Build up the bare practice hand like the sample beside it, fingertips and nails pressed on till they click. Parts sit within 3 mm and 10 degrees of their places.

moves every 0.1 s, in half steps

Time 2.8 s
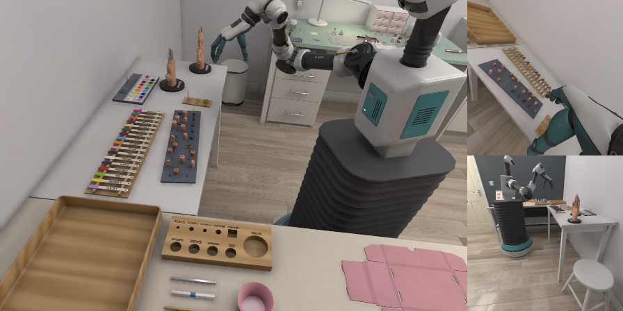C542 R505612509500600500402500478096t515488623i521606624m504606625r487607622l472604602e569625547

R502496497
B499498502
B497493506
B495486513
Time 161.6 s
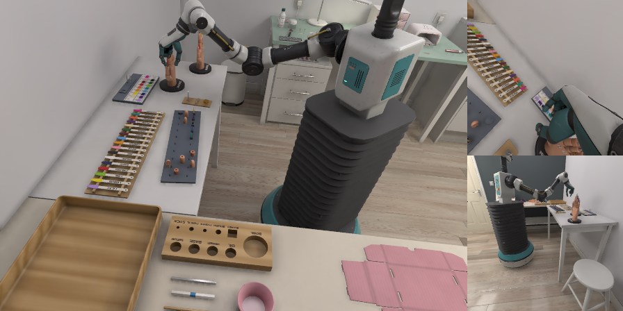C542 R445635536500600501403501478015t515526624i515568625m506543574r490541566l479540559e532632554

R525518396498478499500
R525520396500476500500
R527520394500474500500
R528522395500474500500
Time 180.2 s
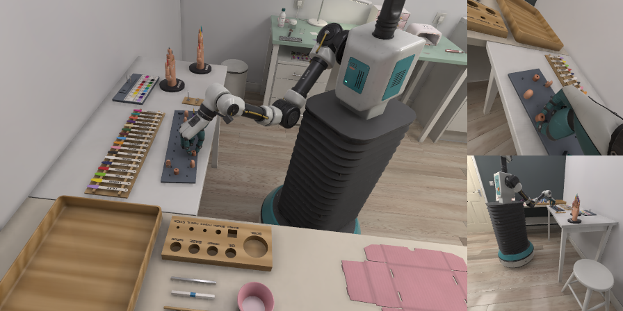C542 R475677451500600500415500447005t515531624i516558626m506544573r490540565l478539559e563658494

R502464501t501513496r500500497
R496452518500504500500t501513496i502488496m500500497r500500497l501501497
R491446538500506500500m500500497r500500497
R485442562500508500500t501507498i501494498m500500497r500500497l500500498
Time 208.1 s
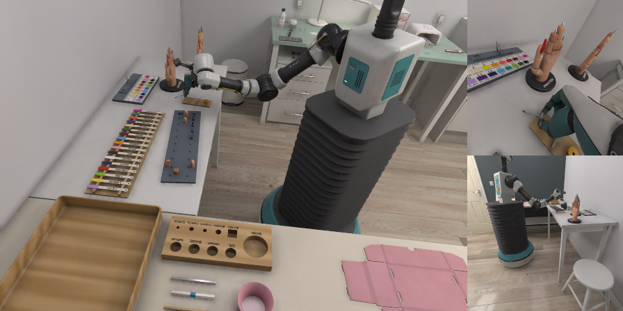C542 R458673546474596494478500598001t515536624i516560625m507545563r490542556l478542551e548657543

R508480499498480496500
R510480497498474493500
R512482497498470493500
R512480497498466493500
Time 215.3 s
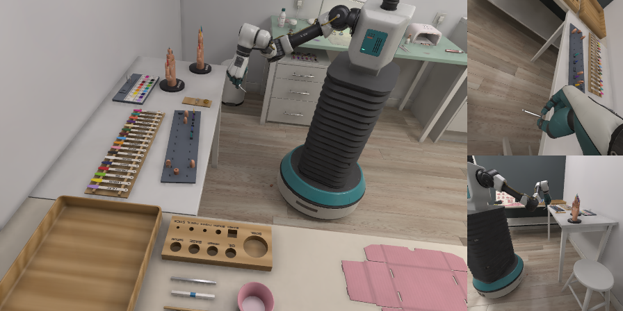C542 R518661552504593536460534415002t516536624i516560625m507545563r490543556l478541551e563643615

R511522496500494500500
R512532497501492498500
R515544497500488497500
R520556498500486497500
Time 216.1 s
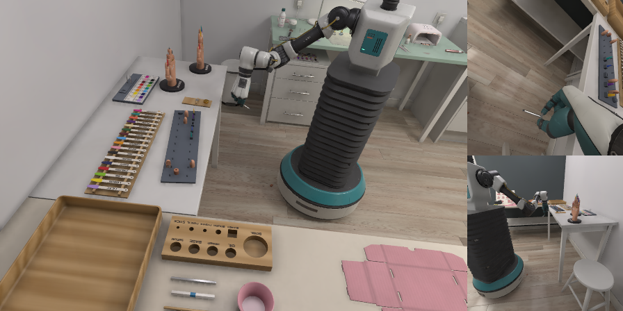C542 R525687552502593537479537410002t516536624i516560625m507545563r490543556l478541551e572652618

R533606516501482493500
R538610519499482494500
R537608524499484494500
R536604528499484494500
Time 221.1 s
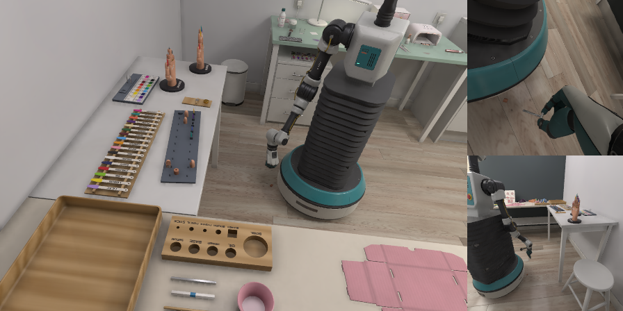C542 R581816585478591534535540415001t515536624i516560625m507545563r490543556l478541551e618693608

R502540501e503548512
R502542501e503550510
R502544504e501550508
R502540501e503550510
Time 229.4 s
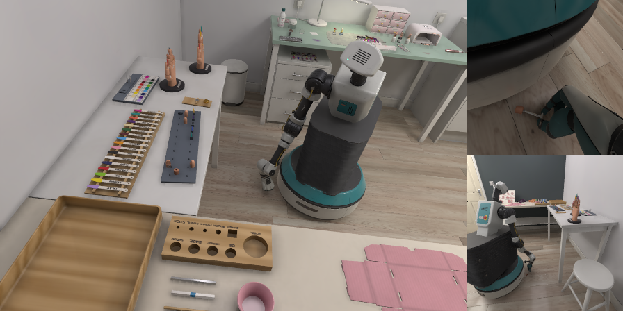C542 R588871588498589545548541422002t516535624i516559625m507545563r490543556l478541551e609748598

hold
R503496502
R503496502
hold
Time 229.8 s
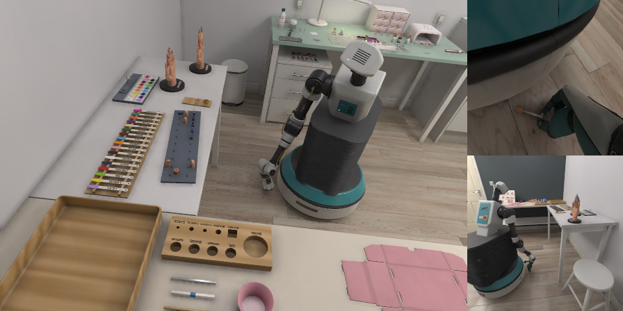C542 R588871589498589545548541422002t516535624i516559625m507545563r490543556l478541551e609748599

R502496501
R502496501
hold
hold
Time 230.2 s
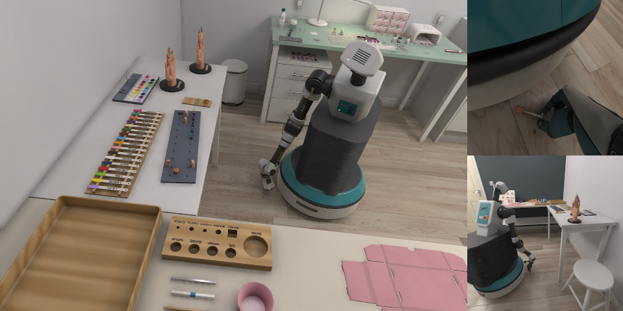C542 R589871589498589546548541422002t516535624i516559625m507545563r490543556l478541551e610748599

hold
hold
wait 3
R502496501
hold
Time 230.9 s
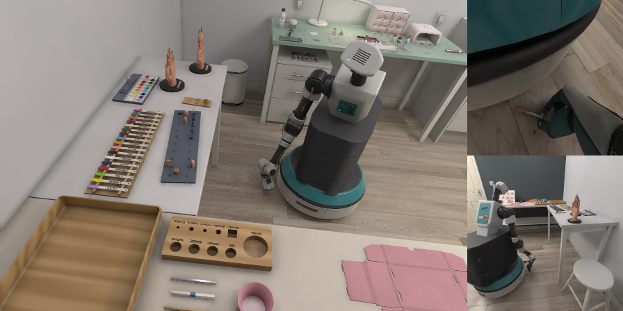C542 R589871589498589545548541422002t516535624i516559625m507545563r490543556l478541551e610748599

R502494501
R503494500
hold
R503496502
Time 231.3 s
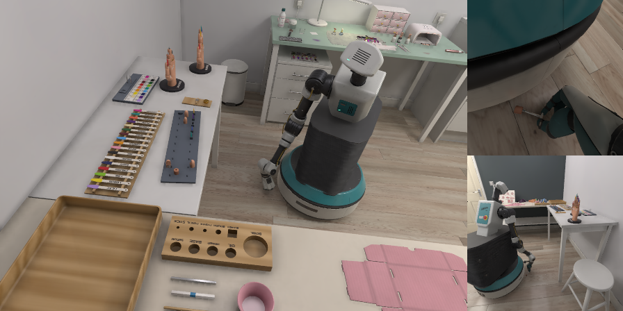C542 R589870589498589545548541422002t516535624i516559625m507545563r490543556l478541551e610748600

hold
hold
R502496501
Rt500510497
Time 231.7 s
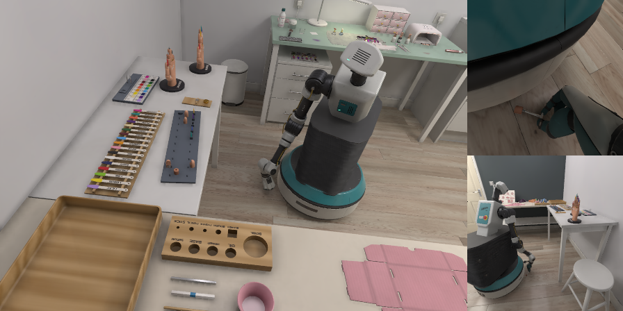C542 R589870590498589545548541422002t516535624i516559625m507545563r490543556l478541551e610748601

R502494501
hold
R502496501
hold
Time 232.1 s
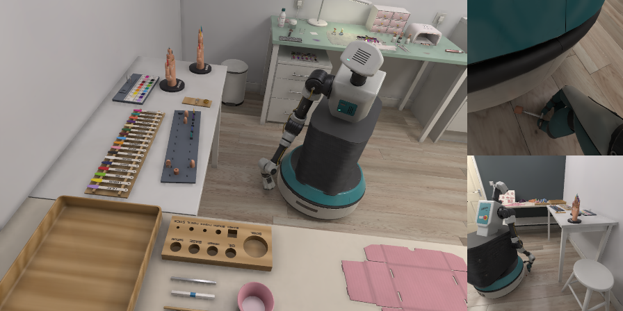C542 R590870590498589546548541422002t515535624i516559625m507545563r490543556l478541551e611748601

hold
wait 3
R500498497503498500500
R500500497504498498500
R499502494505496496500
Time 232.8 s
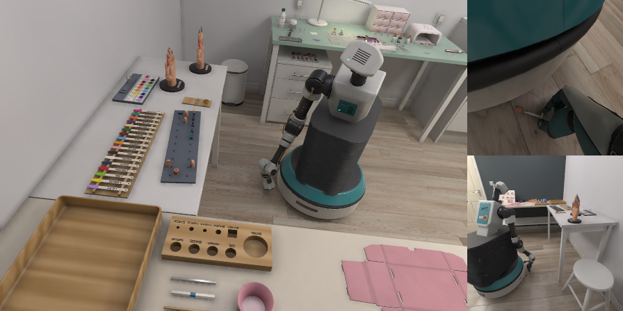C542 R589870590498588547549542423002t515535624i516559625m507545563r490543556l478541551e610748599

R500502497505496496500
R499502494505496496500
R501502498507496498500
hold
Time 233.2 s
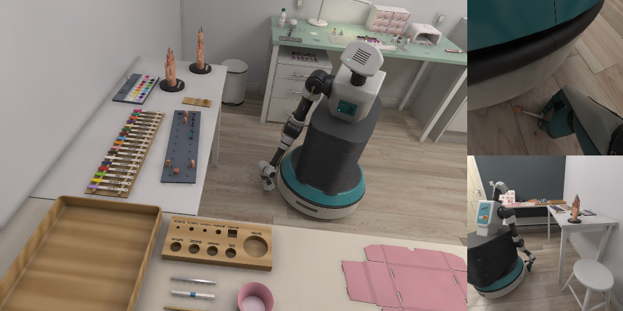C542 R589872589499587550552543426002t515535624i516559625m507545563r490543556l478541551e608748593

R502500501
R500498500
R498496499500500500500
hold
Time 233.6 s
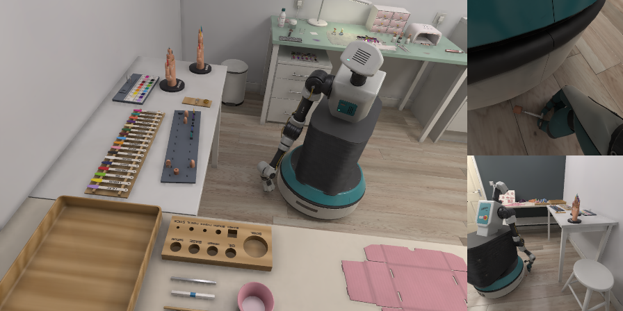C542 R590872589499586551552544427002t515535624i516559625m507545563r490543556l478541551e607749591

R500496500
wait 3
R503496502
R505496504
R506496505
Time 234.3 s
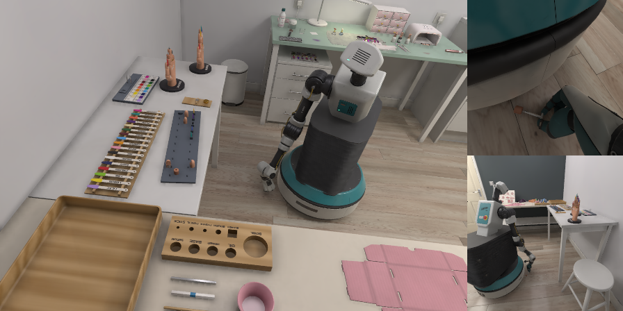C542 R590872589499586551552544427002t515535624i516559625m507545563r490543556l478541551e607749592

R506494505
R508494506
R508494509
R507496508
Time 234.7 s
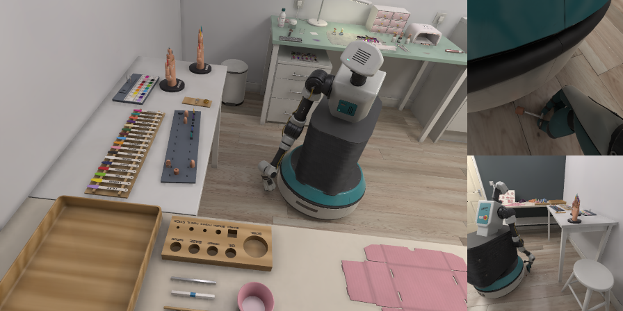C542 R591872591499586551552544427002t515535624i516559625m507545563r490543556l478541551e609749594

R507496508
R506494505
R508494506
hold
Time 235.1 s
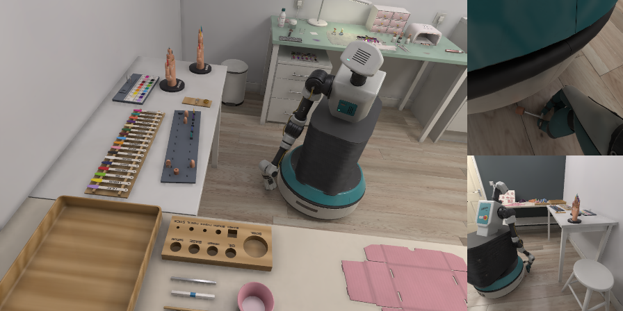C542 R592871592499586551552544427002t515535624i516559625m507545563r490543556l478541551e610748596

hold
hold
hold
hold
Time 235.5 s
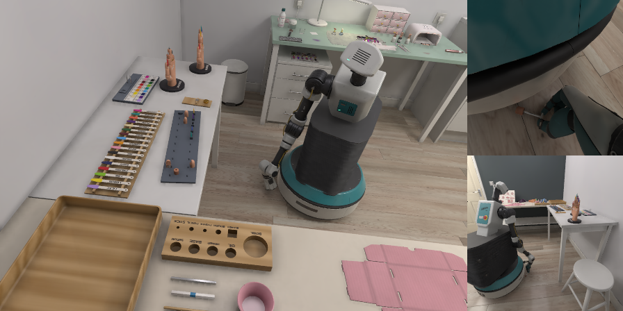C542 R593871592499586551552544427002t515535624i516559625m507545563r490543556l478541551e610748597

hold
hold
R500498500503500500500
R500500500504500498500
R500500497505500496500
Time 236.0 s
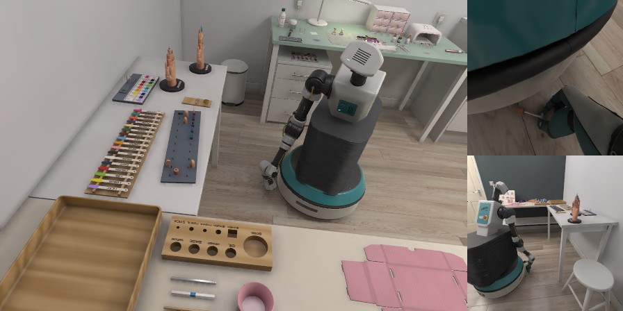C542 R593872592500585553553545428002t515535624i516559625m507545563r490543556l478541551e610749595

R501500498505500496500
R501500498504500498500
R502500501504500498500
hold
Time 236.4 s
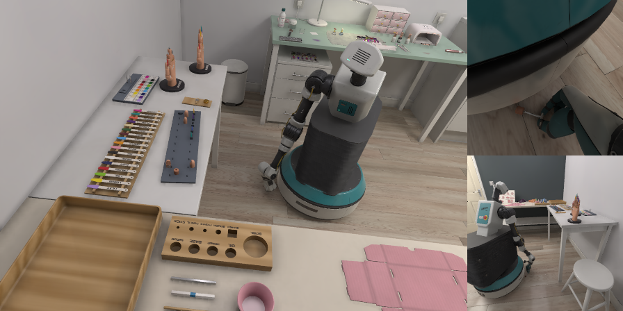C542 R593872592501583555554546429002t515535624i516559625m507545563r490543556l478541551e607749589

R500496500
R503496502
R503496502
R503496502
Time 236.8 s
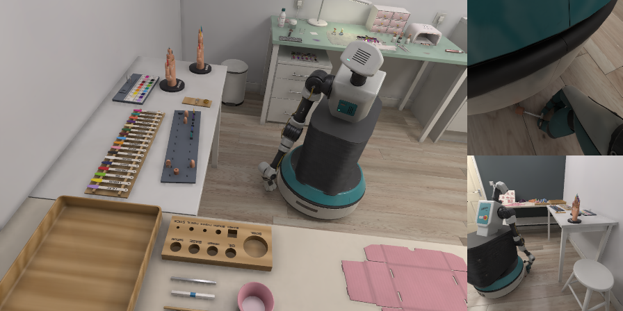C542 R593873592501583555554546429002t515535624i516559625m507545563r490543556l478541551e606749588

R503496502
hold
R502496501
hold
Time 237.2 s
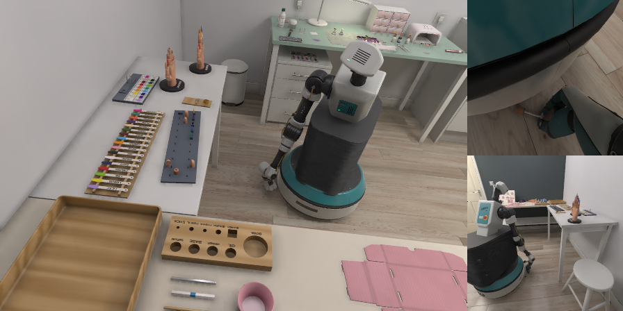C542 R593873593501583555554546429002t515535624i516559625m507545563r490543556l478541551e607749589

hold
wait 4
R500496500503500500500
R502494501
R503494500501500498500
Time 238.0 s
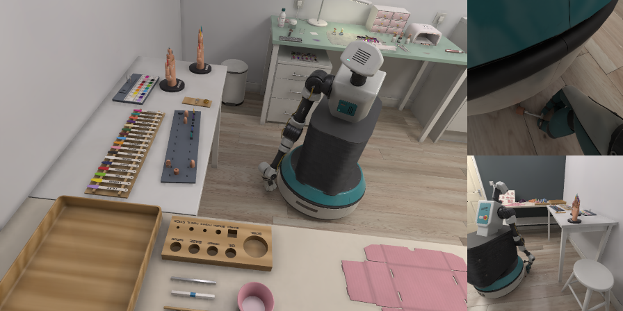C542 R594872593502583556554547430002t515535624i516559625m507545563r490543556l478541551e606749588

hold
R502494501
hold
R504494505
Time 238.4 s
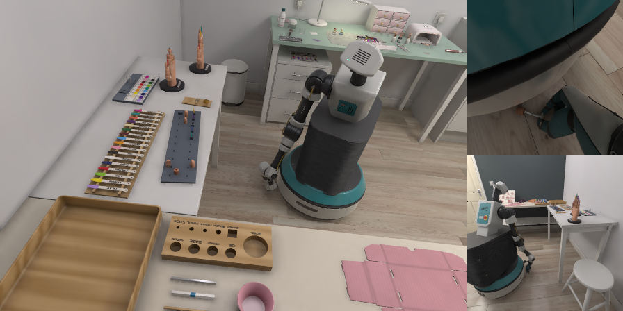C542 R594872593502583556554546430002t515535624i516559625m507545563r490543556l478541551e607749589

hold
R502496504
R502496501
hold
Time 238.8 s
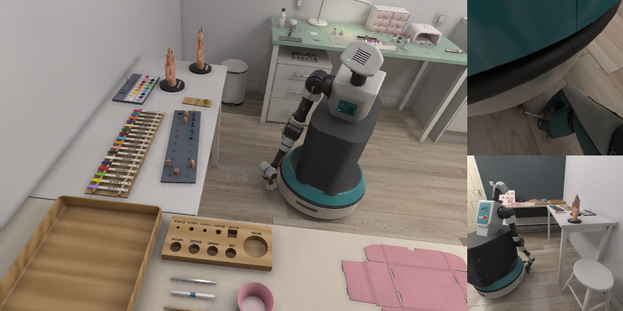C542 R594872594502583556554546430002t515535624i516559625m507545563r490543556l478541551e608749590

hold
hold
hold
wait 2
R500496500501500498500
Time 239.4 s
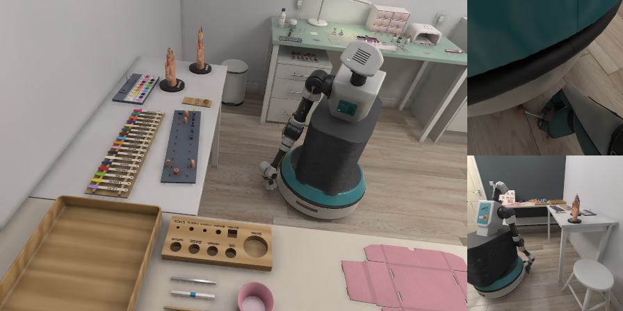C542 R594872594502583556554546430002t515535624i516559625m507545563r490543556l478541551e608749590

hold
R498494499501500498500
hold
R500494497501500498500
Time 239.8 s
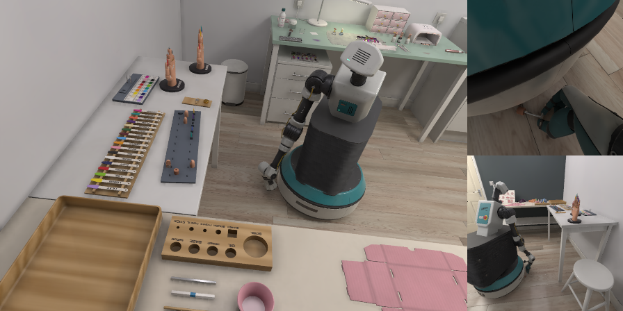C542 R594872594503582557555546430002t515535624i516559625m507545563r490543556l478541551e607749589

hold
hold
R502496501
R500496500
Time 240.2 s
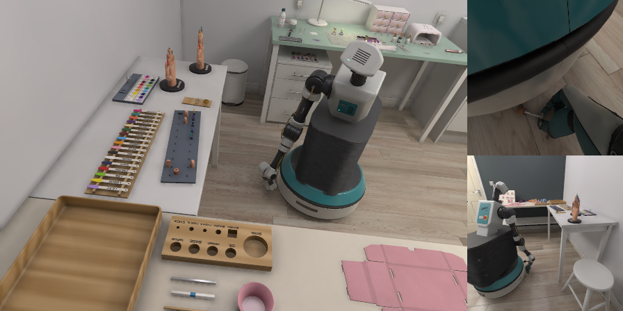C542 R594872594504582557555546431002t515535624i516559625m507545563r490543556l478541551e606749588

hold
hold
hold
hold
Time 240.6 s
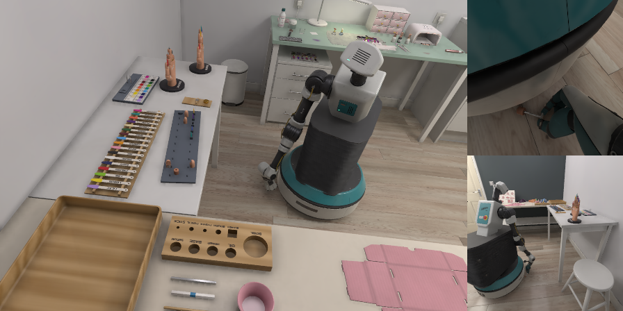C542 R594872594504582557555546431002t515535624i516559625m507545563r490543556l478541551e606749588

R500494500
R500492500
R502492501
R502492501
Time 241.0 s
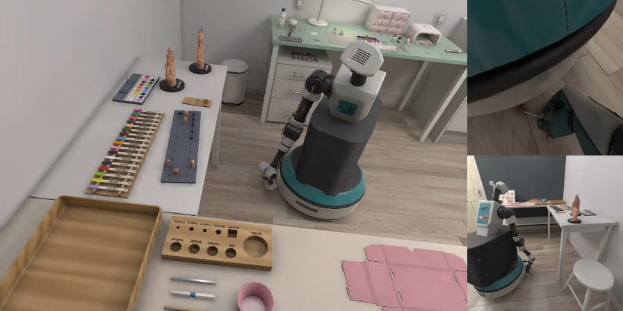C542 R594871594504582557555546431002t515535624i516559625m507545563r490543556l478541551e607749590

R500492500501500498500
R497492500
R494492501
R494492501
